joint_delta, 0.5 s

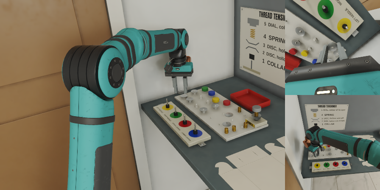R joints -45 19 85 0 76 -5, 609 554 78, 0 0 -100, -78 63 -1, 30. Camera 163 -444 600, 24 87 -43, 94 -32 -14

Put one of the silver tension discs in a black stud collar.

R463459571502473537494
